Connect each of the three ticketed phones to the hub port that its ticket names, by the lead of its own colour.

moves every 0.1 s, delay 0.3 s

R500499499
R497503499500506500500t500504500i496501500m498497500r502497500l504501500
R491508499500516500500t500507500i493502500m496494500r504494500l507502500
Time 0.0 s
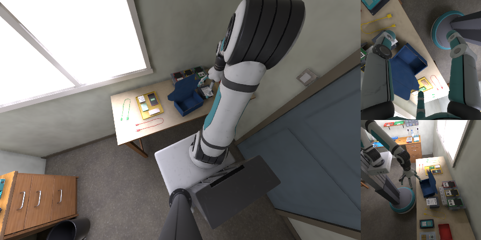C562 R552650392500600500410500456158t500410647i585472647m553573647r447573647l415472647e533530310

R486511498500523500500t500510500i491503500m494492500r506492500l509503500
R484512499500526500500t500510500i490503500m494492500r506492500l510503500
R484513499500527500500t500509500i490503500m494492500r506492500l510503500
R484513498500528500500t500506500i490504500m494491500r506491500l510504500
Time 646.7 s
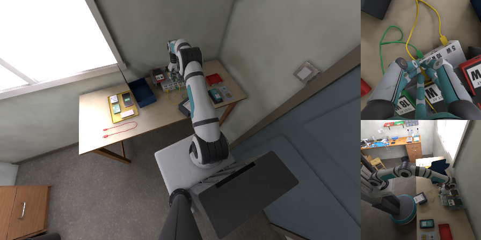C562 R490683444503598482458517589019t500483647i517495647m511514647r489514647l483495647e509582363

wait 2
R501499499m467498484r532496484
R501499498
R501499498
R501499498
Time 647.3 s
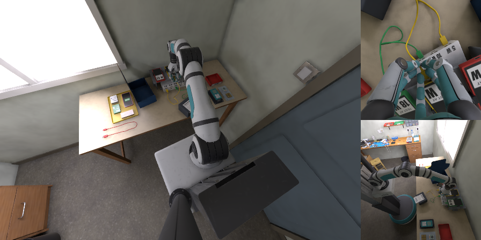C562 R490683444503598482458517589020t500483647i517495647m511514647r489514647l483495647e509582363

hold
R501498499
Rm466498483
R500499500r532495483
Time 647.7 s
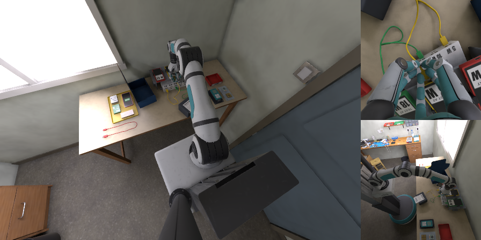C562 R490683443503598482458517589020t500483647i517495647m511514647r489515647l483495647e509581362

R500499501
R500499501
hold
Rr533495483
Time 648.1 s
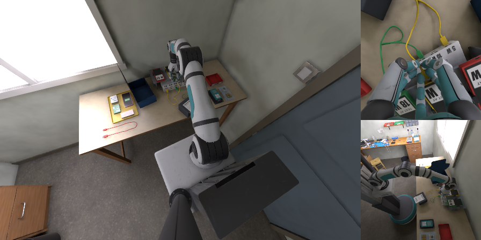C562 R490683443503598482458517589020t500483647i517495647m511514647r489514647l483495647e509582362

hold
Rm466498483
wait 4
R501499498
hold
R501498498r533495482
R501499498
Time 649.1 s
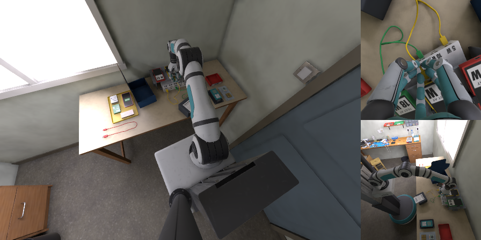C562 R490683443503598482458517589019t500483647i517495647m511514647r489514647l483495647e509582363

R501499498m466498482
Rr534495482
hold
hold
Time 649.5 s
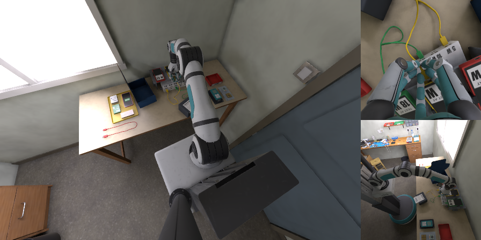C562 R490683443503598482458517589020t500483647i517495647m511514647r489514647l483495647e509581362

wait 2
Rm466497483
R501498499
R501498500r534495481
R500498501
R500499501
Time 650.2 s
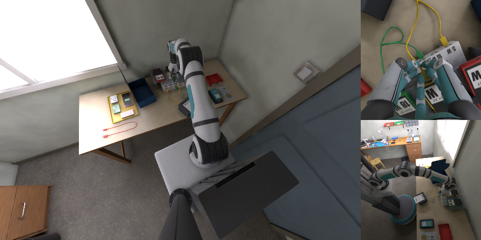C562 R490683443503598482458517589020t500483647i517495647m511514646r489514647l483495647e509581362

hold
R500500500m465497483
hold
Rr535495481
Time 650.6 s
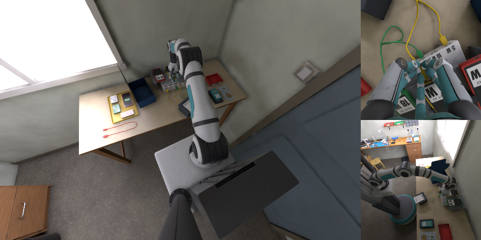C562 R490682443503598482458517589019t500483647i517495647m511514646r489514647l483495647e509581362

hold
hold
hold
hold
